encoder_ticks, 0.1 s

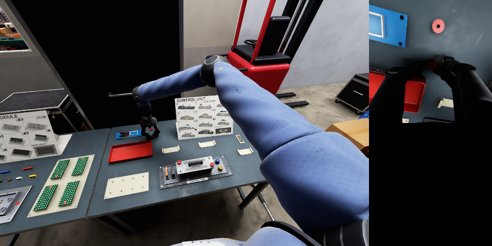R joints 91 5 -117 73 -64 8 -119, 842 85 22, 0 0 -100, 17 -99 0, 11, tips 0 -17 176, 15 17 178, -15 17 178. Torso joints 808. Base. Head -12 43. Camera 140 -19 778, 71 -15 -69, -20 -98 0
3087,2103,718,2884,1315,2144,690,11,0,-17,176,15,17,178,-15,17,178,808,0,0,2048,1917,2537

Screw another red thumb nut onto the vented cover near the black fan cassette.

3086,2103,718,2883,1315,2144,690,0,0,-11,175,15,13,176,-15,10,176,808,0,0,2048,1915,2537
